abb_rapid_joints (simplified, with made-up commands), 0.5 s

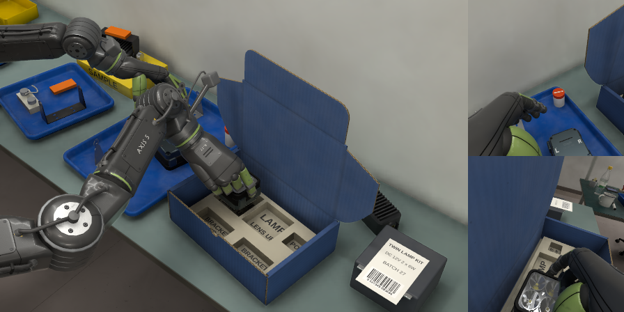R joints 75 11 -68 53 24 -94 124, 698 -183 79, 40 7 -92, 15 -99 -1, 40, tips 15 10 125, 15 84 125, 6 45 63, -10 43 56, -22 42 50. L joints 72 24 -67 70 61 -53 54, 667 51 104, 1 -49 -87, -100 -2 0, 95, tips 15 9 124, 21 -101 126, 4 -102 125, -13 -103 121, -28 -101 104. Torso joints 355. Base. Camera 223 -862 913, 42 61 -68, 83 -56 1
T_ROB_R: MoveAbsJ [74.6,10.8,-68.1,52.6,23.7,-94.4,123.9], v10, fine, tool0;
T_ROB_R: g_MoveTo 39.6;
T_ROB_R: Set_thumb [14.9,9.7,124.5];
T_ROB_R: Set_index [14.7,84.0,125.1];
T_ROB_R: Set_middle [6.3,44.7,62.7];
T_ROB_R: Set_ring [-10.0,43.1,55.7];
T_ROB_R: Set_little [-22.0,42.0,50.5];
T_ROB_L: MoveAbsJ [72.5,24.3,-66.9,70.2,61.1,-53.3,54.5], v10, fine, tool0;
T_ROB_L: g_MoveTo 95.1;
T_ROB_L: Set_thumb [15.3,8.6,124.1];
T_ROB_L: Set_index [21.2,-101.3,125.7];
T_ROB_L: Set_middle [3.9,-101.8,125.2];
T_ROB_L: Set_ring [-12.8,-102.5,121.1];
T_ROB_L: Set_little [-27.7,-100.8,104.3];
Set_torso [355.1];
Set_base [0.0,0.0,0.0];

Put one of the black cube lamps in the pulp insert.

T_ROB_R: MoveAbsJ [73.6,9.8,-68.5,50.5,22.7,-92.1,124.1], v30, fine, tool0;
T_ROB_R: g_MoveTo 24.1;
T_ROB_R: Set_thumb [17.0,39.2,119.5];
T_ROB_R: Set_index [17.8,53.3,119.2];
T_ROB_R: Set_middle [6.3,44.8,62.6];
T_ROB_R: Set_ring [-10.2,43.3,55.6];
T_ROB_R: Set_little [-21.6,42.0,50.4];
T_ROB_L: g_MoveTo 94.8;
T_ROB_L: Set_thumb [15.4,8.5,124.1];
T_ROB_L: Set_index [21.2,-101.4,126.0];
T_ROB_L: Set_middle [3.8,-102.1,124.7];
T_ROB_L: Set_little [-27.9,-101.7,104.1];
